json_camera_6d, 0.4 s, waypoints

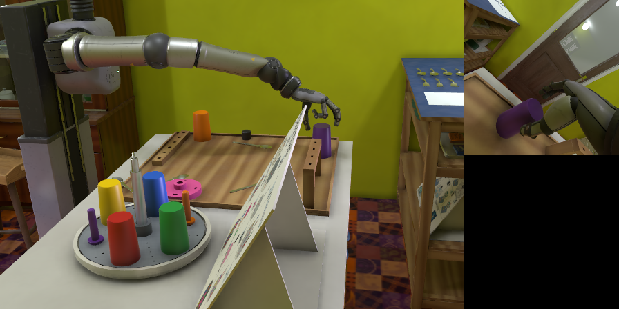R 241 -82 1383, 29 92 26, 90 -16 -41, 66, tips 12 0 104, 20 78 105, 6 78 105, -9 34 55. Base. Camera 1336, -4 -93 -37
{"arm": {"position": [0.241, -0.082, 1.383], "rotation": [0.340, -0.354, 0.871, 0.896, -0.160, -0.415], "gripper": 0.066, "thumb": [0.012, 0.000, 0.104], "index": [0.020, 0.078, 0.105], "middle": [0.006, 0.078, 0.105], "ring": [-0.009, 0.034, 0.055]}, "base": [0.000, 0.000, 0.000]}

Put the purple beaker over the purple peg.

{"arm": {"position": [0.242, -0.067, 1.390], "rotation": [0.339, -0.356, 0.871, 0.896, -0.159, -0.414], "gripper": 0.066, "thumb": [0.012, 0.000, 0.105], "index": [0.020, 0.078, 0.105], "middle": [0.006, 0.078, 0.105], "ring": [-0.009, 0.034, 0.056]}, "base": [0.000, 0.000, 0.000]}
